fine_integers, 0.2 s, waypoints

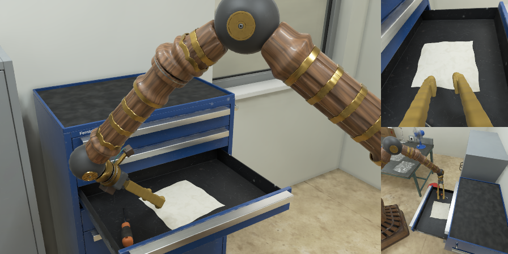R 874 -271 745, -32 -63 -70, -88 47 -2, 41. Camera 508 754 1472, 21 -89 -40, -97 -23 1
87427,-27070,74524,12319,-20833,5429,4123

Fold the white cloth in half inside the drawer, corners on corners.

86462,-29885,74015,10405,-21615,4343,4038
